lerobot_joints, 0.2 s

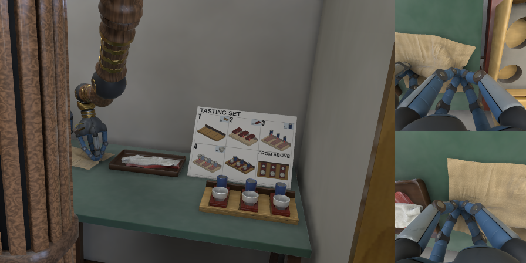R joints -27 38 -16 43 3 -87 -1, 669 104 20, -1 -17 -98, 77 63 -12, 8, tips 0 -14 180, 7 -2 180, 0 14 178, -10 0 178. L joints 7 19 -2 79 4 -98 -54, 680 280 58, 0 -7 -100, -64 76 -5, 2, tips 0 10 180, 11 2 180, -1 -11 180, -11 -2 182. Torso joints 560. Base. Camera -776 -558 617, 95 14 -28, 17 -98 6
{"right_j1.pos": -27.1, "right_j2.pos": 38.4, "right_j3.pos": -16.1, "right_j4.pos": 42.7, "right_j5.pos": 2.7, "right_j6.pos": -86.7, "right_j7.pos": -0.8, "right_grip.pos": 4, "right_thumb_x.pos": 0.0, "right_thumb_y.pos": -13.6, "right_thumb_z.pos": 180.3, "right_index_x.pos": 7.2, "right_index_y.pos": -2.3, "right_index_z.pos": 180.0, "right_middle_x.pos": 0.2, "right_middle_y.pos": 14.0, "right_middle_z.pos": 178.1, "right_ring_x.pos": -9.8, "right_ring_y.pos": -0.3, "right_ring_z.pos": 178.4, "left_j1.pos": 6.8, "left_j2.pos": 19.1, "left_j3.pos": -1.9, "left_j4.pos": 78.5, "left_j5.pos": 4.5, "left_j6.pos": -98.0, "left_j7.pos": -54.5, "left_grip.pos": 1, "left_thumb_x.pos": 0.0, "left_thumb_y.pos": 10.0, "left_thumb_z.pos": 180.2, "left_index_x.pos": 11.2, "left_index_y.pos": 1.9, "left_index_z.pos": 179.7, "left_middle_x.pos": -1.1, "left_middle_y.pos": -11.3, "left_middle_z.pos": 179.7, "left_ring_x.pos": -11.3, "left_ring_y.pos": -1.8, "left_ring_z.pos": 181.5, "t1.pos": 560.4, "forward.pos": 0.0, "left.pos": 0.0, "turn_left.pos": 0.0}

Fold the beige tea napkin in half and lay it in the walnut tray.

{"right_j1.pos": -27.1, "right_j2.pos": 38.3, "right_j3.pos": -16.2, "right_j4.pos": 42.5, "right_j5.pos": 2.6, "right_j6.pos": -86.4, "right_j7.pos": -0.7, "right_grip.pos": 0, "right_thumb_x.pos": 0.0, "right_thumb_y.pos": 16.8, "right_thumb_z.pos": 158.6, "right_index_x.pos": -32.7, "right_index_y.pos": -0.2, "right_index_z.pos": 145.5, "right_middle_x.pos": 0.2, "right_middle_y.pos": -24.0, "right_middle_z.pos": 149.1, "right_ring_x.pos": 27.8, "right_ring_y.pos": -0.4, "right_ring_z.pos": 148.0, "left_j1.pos": 6.8, "left_j2.pos": 19.0, "left_j3.pos": -1.9, "left_j4.pos": 78.7, "left_j5.pos": 4.5, "left_j6.pos": -98.0, "left_j7.pos": -54.5, "left_grip.pos": 0, "left_thumb_x.pos": 0.0, "left_thumb_y.pos": -6.3, "left_thumb_z.pos": 170.8, "left_index_x.pos": -10.2, "left_index_y.pos": 0.0, "left_index_z.pos": 166.3, "left_middle_x.pos": -0.1, "left_middle_y.pos": 11.0, "left_middle_z.pos": 166.3, "left_ring_x.pos": 13.1, "left_ring_y.pos": 0.2, "left_ring_z.pos": 166.3, "t1.pos": 560.3, "forward.pos": 0.0, "left.pos": 0.0, "turn_left.pos": 0.0}
